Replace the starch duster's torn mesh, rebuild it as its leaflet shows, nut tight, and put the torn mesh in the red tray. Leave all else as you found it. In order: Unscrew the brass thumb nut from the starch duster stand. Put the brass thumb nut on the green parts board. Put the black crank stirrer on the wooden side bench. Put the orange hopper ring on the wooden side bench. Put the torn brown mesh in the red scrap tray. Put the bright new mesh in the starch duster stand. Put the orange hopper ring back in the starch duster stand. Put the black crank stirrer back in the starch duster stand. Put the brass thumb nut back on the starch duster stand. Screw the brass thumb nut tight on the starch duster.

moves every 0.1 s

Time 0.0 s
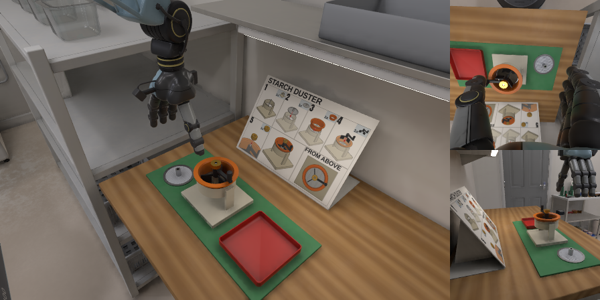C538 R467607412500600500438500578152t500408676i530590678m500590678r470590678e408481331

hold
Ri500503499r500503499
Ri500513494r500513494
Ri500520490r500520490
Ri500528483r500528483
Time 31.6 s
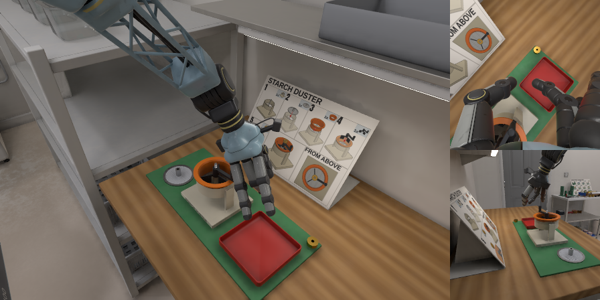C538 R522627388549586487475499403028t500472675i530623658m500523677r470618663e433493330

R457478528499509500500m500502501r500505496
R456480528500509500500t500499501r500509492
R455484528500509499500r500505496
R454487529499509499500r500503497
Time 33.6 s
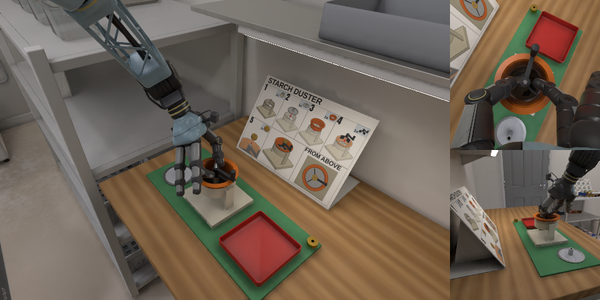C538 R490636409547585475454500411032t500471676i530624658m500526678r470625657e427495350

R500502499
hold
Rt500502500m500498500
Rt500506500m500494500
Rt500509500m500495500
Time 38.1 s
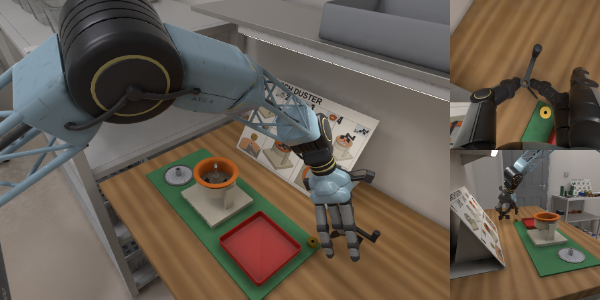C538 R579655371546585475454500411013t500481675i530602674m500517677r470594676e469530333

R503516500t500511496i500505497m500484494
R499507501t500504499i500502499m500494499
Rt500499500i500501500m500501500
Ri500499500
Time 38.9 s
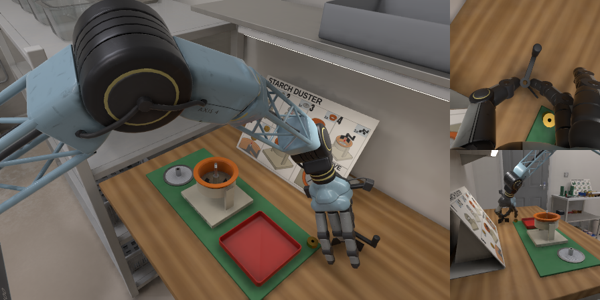C538 R580659371547585476454500411019t500478676i530602673m500520677r470595676e471533334

Rt500492500i500515490r500520489
Rt500495500i500515490r500518488
Ri500512491r500516489
Ri500508493r500511492
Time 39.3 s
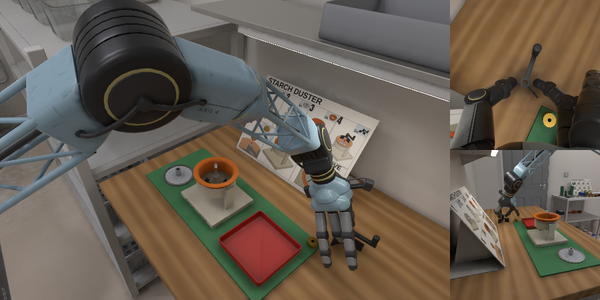C538 R580659371547585476454500411032t500471676i530619662m500527677r470617663e471533334

Rr500507495
Ri500503497
hold
R500498500t500497500m500502500r500501499
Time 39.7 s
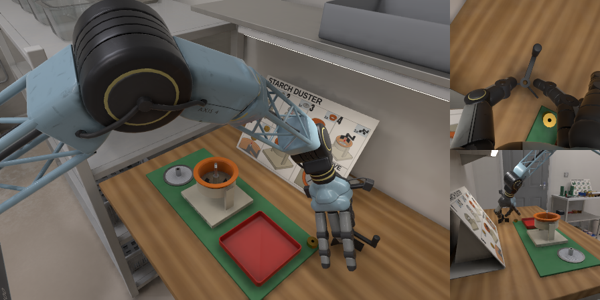C538 R580659371547585476454500411032t500471676i530624657m500527678r470623659e471533334

R500486500t500494500m500506500r500502498
R497473501t500491500m500509500
R487464505t500489500m500511500
R476464509t500488500m500511500r500503497
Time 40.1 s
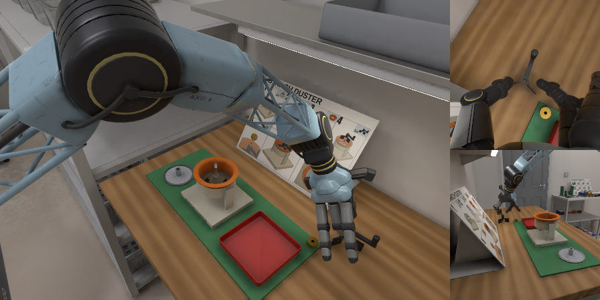C538 R578649372547585476454500411049t500463676i530624657m500535678r470622659e467527332

R467467513t500488500m500511500
R462471516t500487500m500512500
R459475517t500487500m500512500
R457478517t500487500m500512500
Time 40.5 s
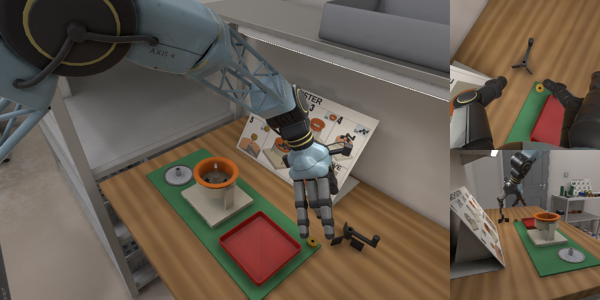C538 R562637379548585476454501411077t500449676i530624657m500549678r470622659e456513333

R456480517t500488500m500512500
R455481519t500488500m500512500
R455483519t500488500m500511500
R455484518t500488500m500511500
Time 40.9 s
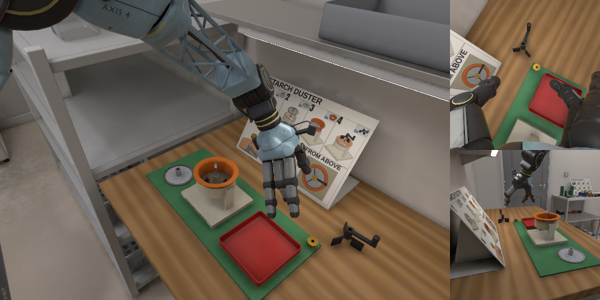C538 R543628386548584476454501411105t500435676i530624657m500564678r470622659e445503335

R454485518t500486500m500511500
R453486519t500488500m500511500
R453488520t500488500m500511500
R454490519t500489500m500510500
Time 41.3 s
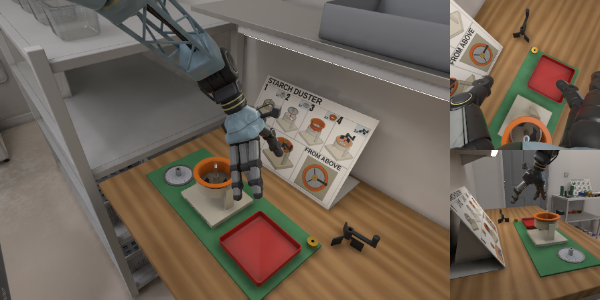C538 R523622395548585476454501411133t500421676i530624657m500577678r470622659e434495337

R453491519
R453493519
R452497520
R454501519
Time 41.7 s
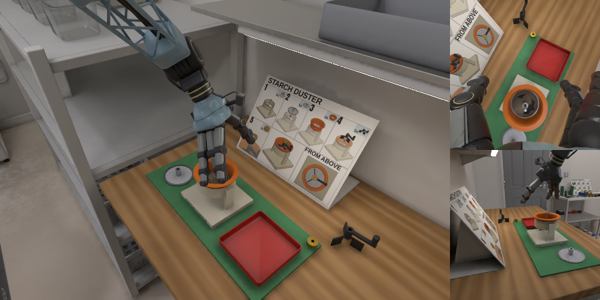C538 R503620403548585476454501411147t500414676i530624657m500584678r470622659e425490340

R461507516
R470513512
R484516507
R494515502
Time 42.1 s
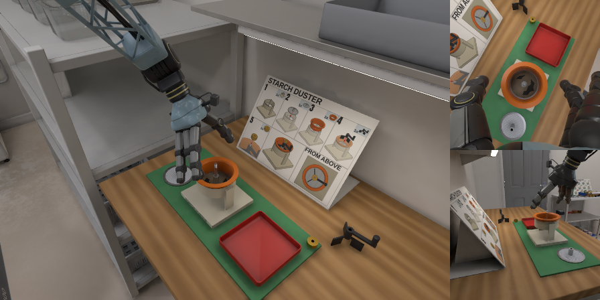C538 R490624408548585476454501411148t500413676i530624657m500584678r470622659e422490345

R499510500
hold
hold
R500499500
R500501500
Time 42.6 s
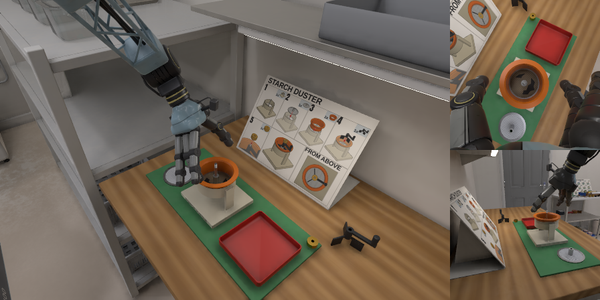C538 R490627409547585476454500411148t500413676i530624657m500584678r470622659e423491346

R501511500
R501521500
R501524500
R500521500
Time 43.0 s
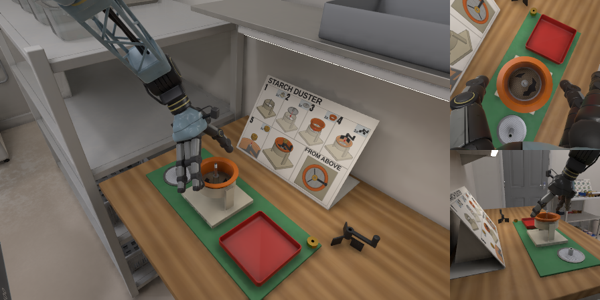C538 R490634409547585476454500411148t500413676i530624657m500584678r470622659e427494349

R500516499
R500513500
R500506500
hold
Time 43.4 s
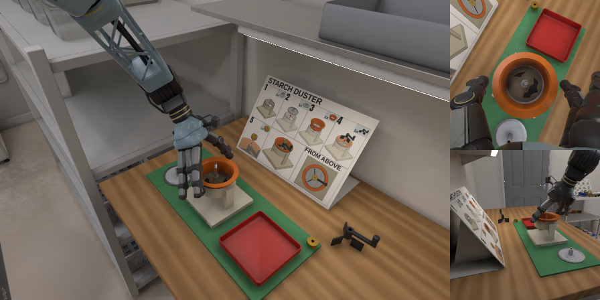C538 R491639409547585476454500411148t500413676i530624657m500584678r470622659e429497351

hold
Rt500502500m500498500r500502498
Rt500506500m500495500
Rt500509500m500492500
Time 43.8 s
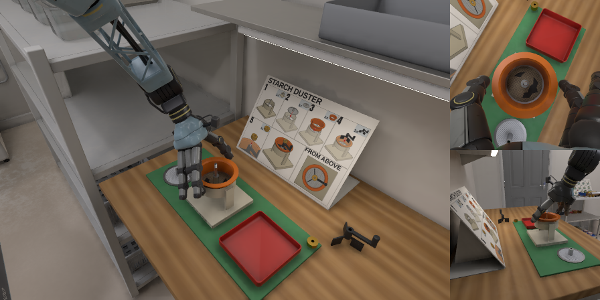C538 R490639409547585476454500411140t500417677i530624657m500580678r470622660e429497351

Rt500510499m500490500r500503497
Rt500499500i500499501m500497501r500503497
Rt500502501i500495504m500492502r500501499
Rt500506502i500493506m500486502r500497503
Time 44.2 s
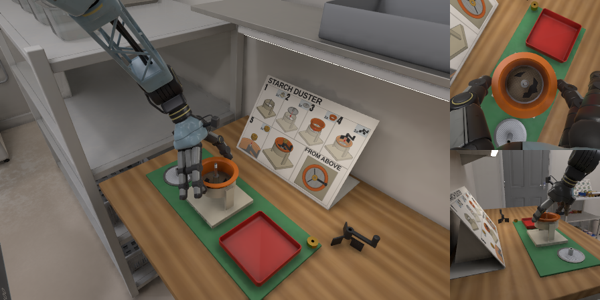C538 R490639409547585476454500411128t500421677i530622659m500572679r470620661e429497351

Rt500510502i500492506m500484502r500493505
Rt500510501i500492506m500486501r500492506
Rt500510501i500492506m500486501r500492506
Rt500510501i500492505r500492505
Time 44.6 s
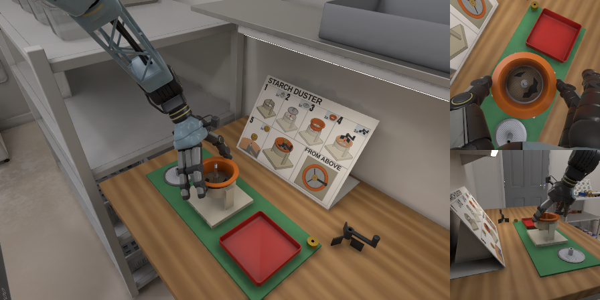C538 R490639409547585476454500411125t500423677i530612667m500571679r470611668e429497351

Ri500492505r500493504
Ri500492505m500485501
Ri500492505r500494503
Ri500492505r500493504
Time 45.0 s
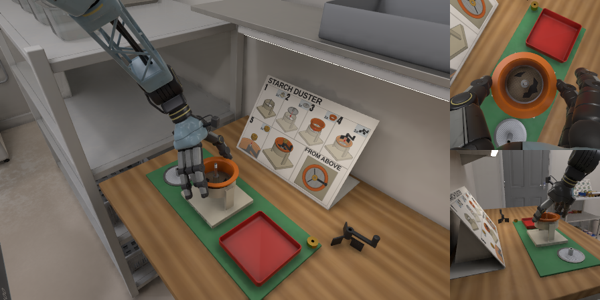C538 R491639409547585476454500411125t500423677i530602673m500571679r470603672e429497351

R500498500i500492504r500493504
R500486500
R500472500
R499464500
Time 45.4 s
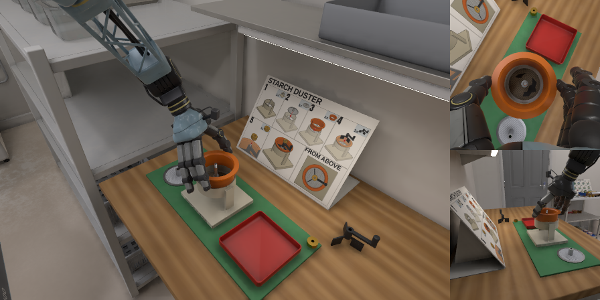C538 R490631409547585476454501411124t500423676i530596676m500571679r470598675e426494348

R500463500
R502464498
R505467495
R513477484
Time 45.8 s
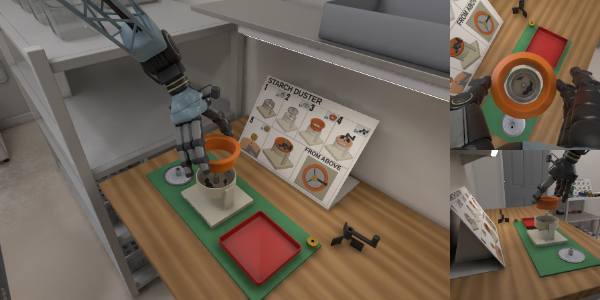C538 R492617407547585476454501411124t500423676i530596676m500570679r470598676e419488342

R522488472
R529499463
R532505460
R532510460
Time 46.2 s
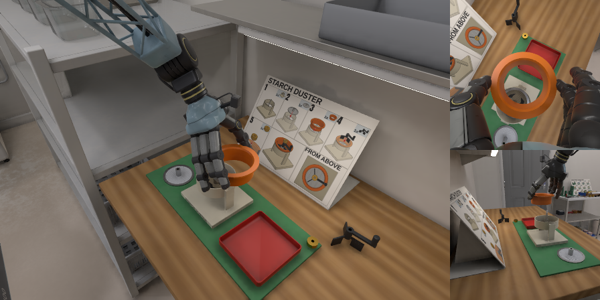C538 R504617391547585476454500411124t500423676i530596676m500570679r470598676e419486335

R532513460
R531515460
R531517461
R531518461
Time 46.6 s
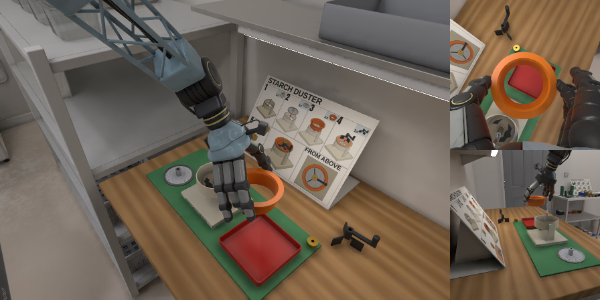C538 R518624374547585476454500411124t500423676i530596676m500570679r470598676e424488329

R530518461
R530519462
R529521463
R529523463
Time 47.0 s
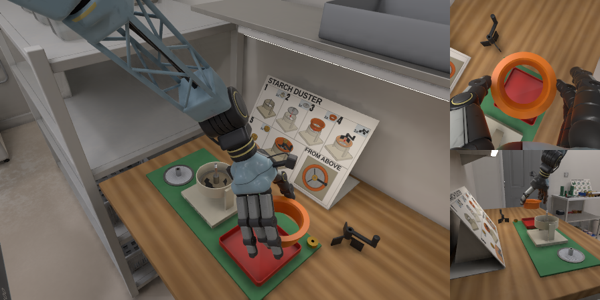C538 R530633358547585476454500411124t500423676i530596676m500570679r470598676e432491325

R529524463
R529525464
R528526464
R526529466
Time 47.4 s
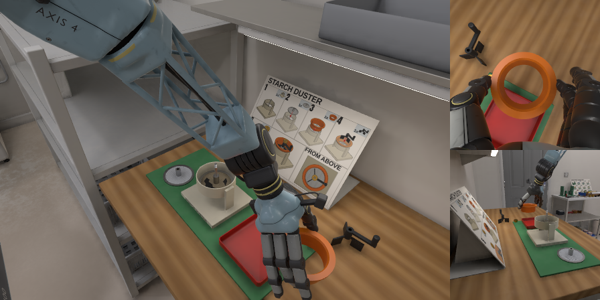C538 R543644342547585476454500411124t500423676i530596676m500570679r470598676e442498321

R524532468
R520533476
R514532483
R506525492
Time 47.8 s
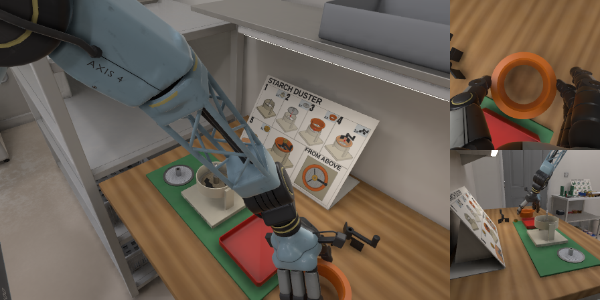C538 R550658332547585476454500411124t500423676i530596676m500570679r470598676e453507319

R502516499t500508501i500499500m500489501r500499500
R500507501t500502501m500496501
Rt500499500i500501500m500501500r500501500
Ri500501500r500501500
Rt500499500m500501500
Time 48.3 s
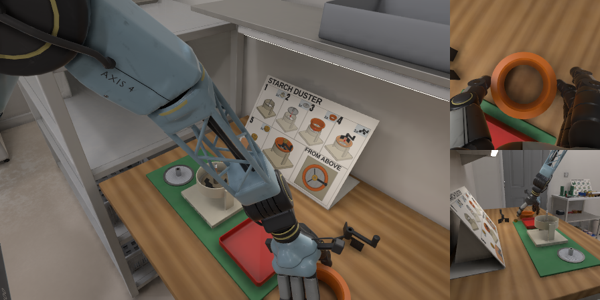C538 R550661332547585476454500411128t500421676i530596676m500572679r470598675e455509320

hold
Rt500497501m500503501
Rt500493501i500509495m500509500r500509495
R500500500t500492500i500517490m500510499r500515491
Ri500520488m500507499r500519487
Rt500498499i500516489r500517488
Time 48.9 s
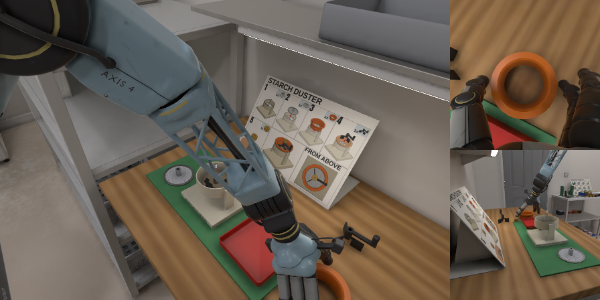C538 R550661332547585476454500411146t500413676i530611668m500582678r470611668e455509320

Rt500501500i500512491r500512490
Ri500508493m500501500r500507494
Rt500501500r500503497
Ri500503498
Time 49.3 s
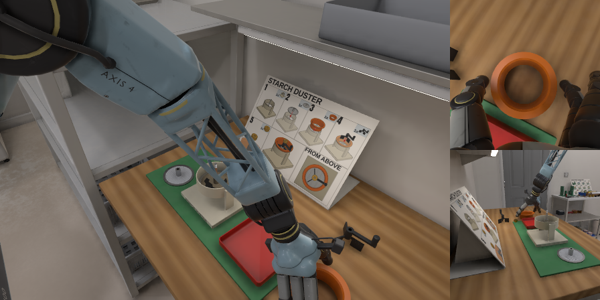C538 R550661332547585476454500411147t500414676i530623658m500584678r470620661e455509320

R500497500
R500486500r500505496
R498473502t500501500m500498500r500504497
R491465510t500505500m500495500
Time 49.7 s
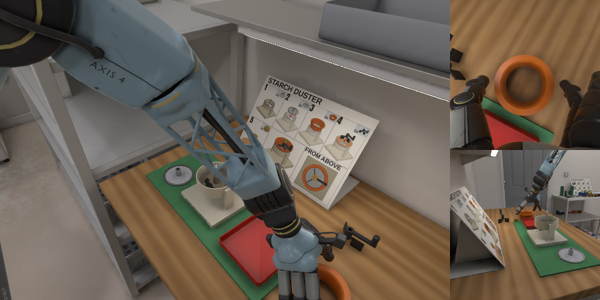C538 R550655332547585476454500411146t500414676i530625657m500584678r470624658e452506319

R484463519t500508500m500492500
R478467528t500510500m500490500
R474471532t500509500m500490500
R472475535t500507500m500490500
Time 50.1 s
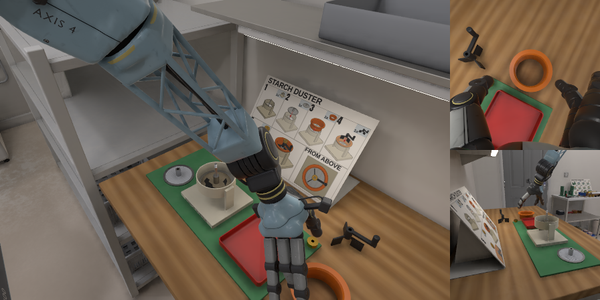C538 R542641343548585476454501411125t500424677i530624657m500572678r470623659e441497320

R470477537t500506499m500489500
R471479537t500506499m500489500
R470481538t500507499m500489500
R470483538t500508500m500489500
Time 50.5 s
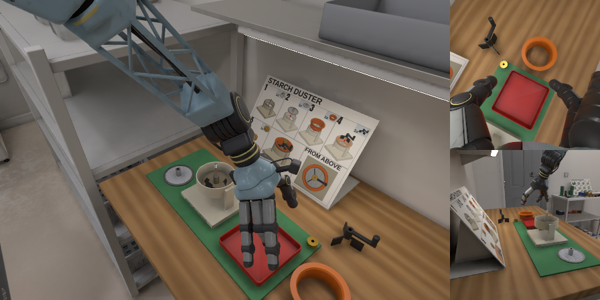C538 R529631359548585476454501411104t500432676i530624657m500559678r470623659e432491325

R470483539t500508500m500488500
R469484538t500509500m500488500
R469485539t500509500m500488500
R469487539t500509500m500489500
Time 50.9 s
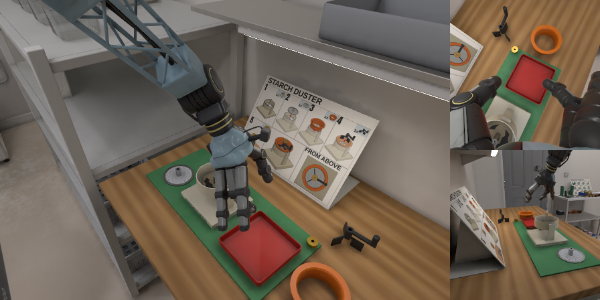C538 R516624376548585476454501411081t500441676i530624657m500545678r470623659e425488330

R469489540t500509500m500489500
R469490539t500509500m500488500
R469492540t500510500m500488500
R469495540t500511500m500495500
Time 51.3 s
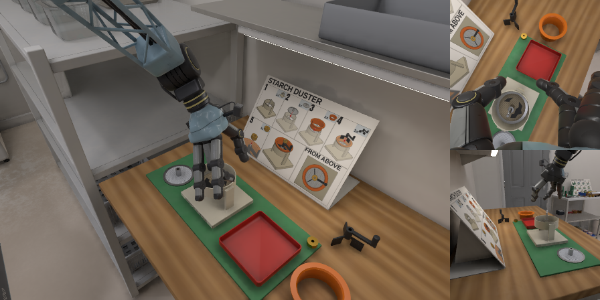C538 R502620393547585476454501411057t500451676i530624657m500531678r470623659e420487336

R469499539t500512500m500495500
R473506533t500512500m500497500
R480513525t500512500m500497500
R489516514t500508500
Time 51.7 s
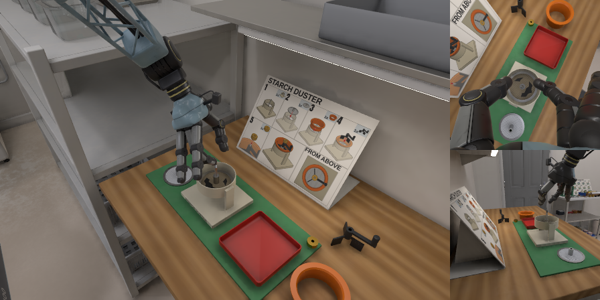C538 R491622407547585476454500411039t500464676i530624657m500527678r470623659e421489344

R496515505t500503499i500499501m500494498r500501499
R499509500t500501500i500500499m500499500r500502498
Rt500504500
Rt500503500i500500499m500498500r500502498
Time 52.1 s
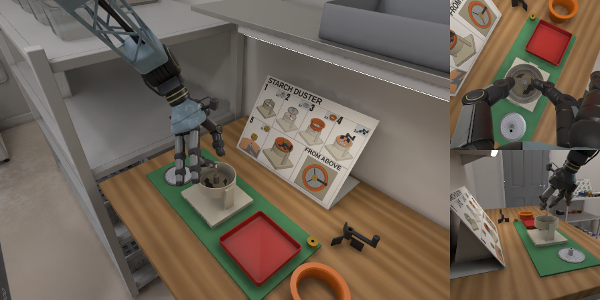C538 R490626409547585476454500411033t500468676i530623658m500524678r470622659e422491346

Rt500507498i500497503m500492497r500499501
R501502500t500502500i500501500m500501500r500503497
R501514500m500504501
R500527500
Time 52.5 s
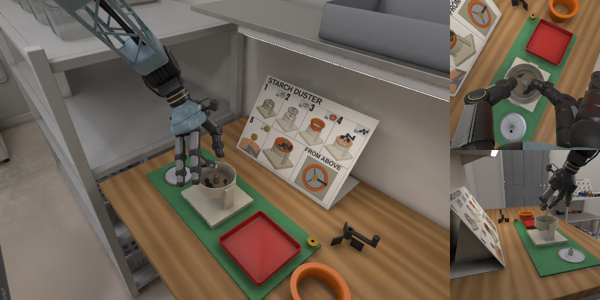C538 R490628409547585476454500411028t500472675i530624657m500523677r470622660e423492347

R500534500r500504496
R500532499
R500525499
R500516500
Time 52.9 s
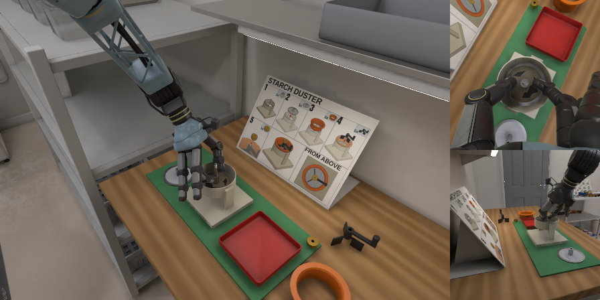C538 R490642409547585476454500411030t500472676i530625657m500525678r470622660e429498353

R499508500
R500502500500500500500
hold
Rt500502500m500498500r500503497
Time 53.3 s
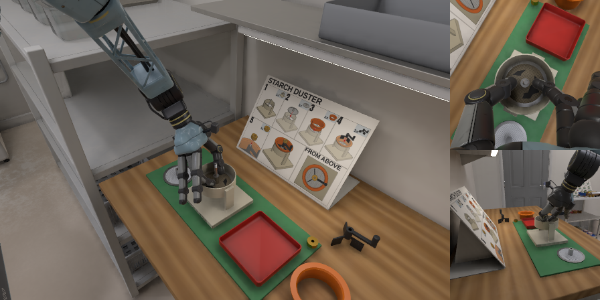C538 R490644409547585476454500411030t500472676i530625657m500525678r470622660e430499354

Rt500505500m500495500
Rt500508500
Rt500505500m500495500
Rt500505500m500495500
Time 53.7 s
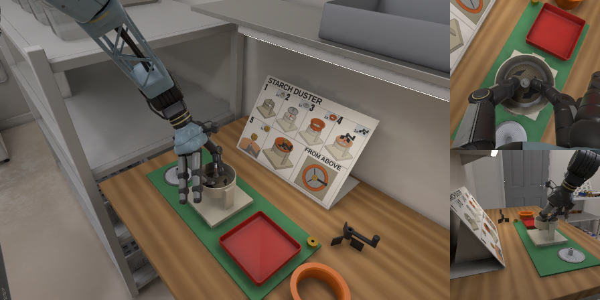C538 R490644409547585476454500411019t500478676i530625657m500520678r470621660e430499354

Rt500505500m500495500
Rt500503499i500499501m500496498r500503497
Rt500506498i500496504m500491497r500500499
Rt500509496i500493506m500486494r500496503
Ri500492507r500494505
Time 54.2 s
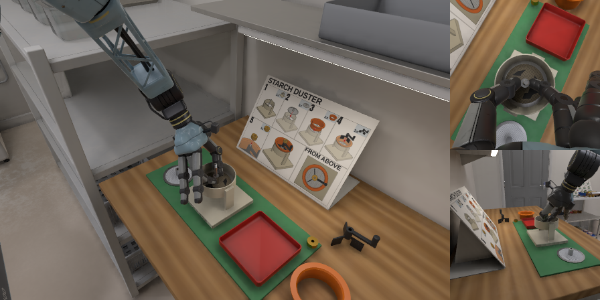C538 R490644409547585476454500411012t500481675i530621660m500516677r470617664e430499354

Rt500509497i500492506r500494504
Ri500492506m500487495r500496503
Ri500492506r500497502
Ri500492505r500495503
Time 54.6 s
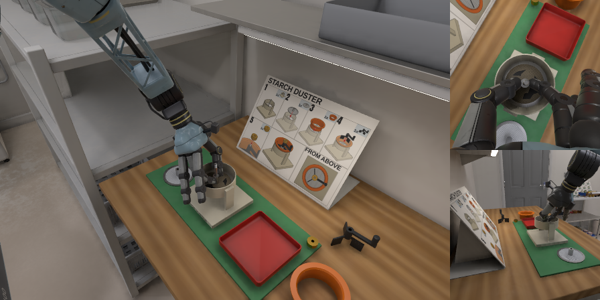C538 R490644409547585476454500411012t500481675i530612668m500516677r470611668e430499354

Rr500497502
R499497500i500497502r500497502
R500485500i500495503r500496502
R500472500r500498501
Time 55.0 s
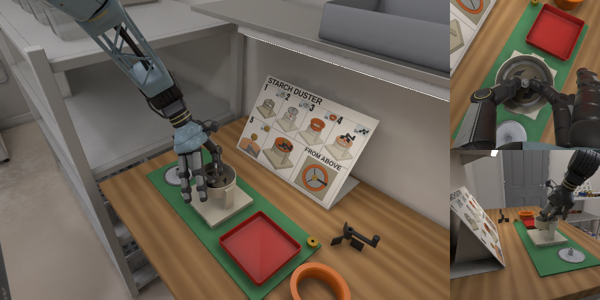C538 R490642409547585476454500411012t500481675i530606672m500516677r470606672e429498353

R499464499i500498501r500498501
R499463500i500499500r500497502
R501464500
R502467497i500498501r500498501
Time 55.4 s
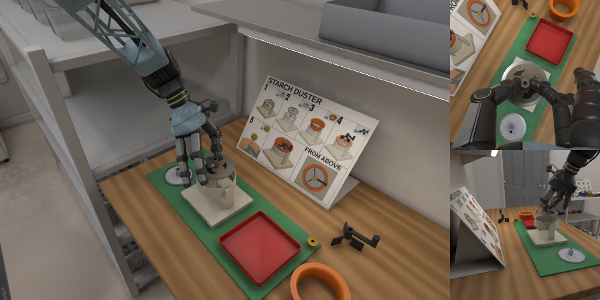C538 R490626409547585476454500411012t500481675i530602673m500516677r470602674e422491346

R508478489500501500500i500496502
R515492478500502500500
R522506468500503500500r500499500
R525515462500504500500
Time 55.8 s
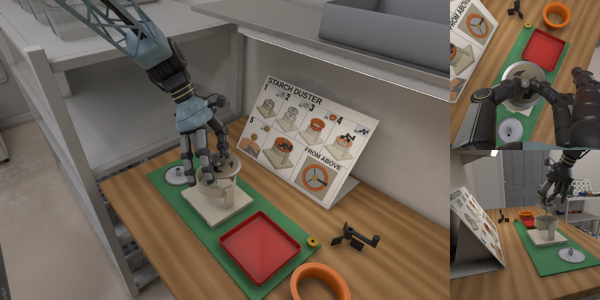C538 R496622400547585475452500412012t500481675i530598675m500516677r470601674e420488341

R526520459500504500500i500498501r500498501
R526523460500503500500r500497501
R525525462500503500500e520508491
R525527462500503500500
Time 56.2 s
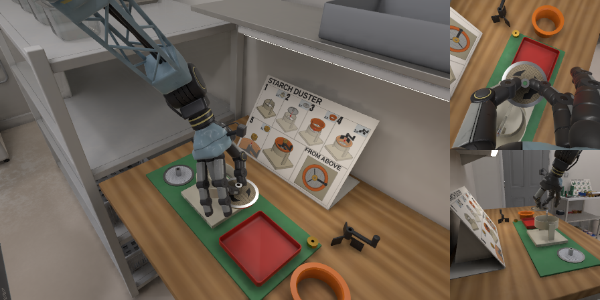C538 R507631383545585472447500415012t500482675i530597676m500516677r470598675e427491337

R524530463500503500500i500499500r500497501
R522532466500503499500
R520535470500503499500
R517536475500503500500i500499500
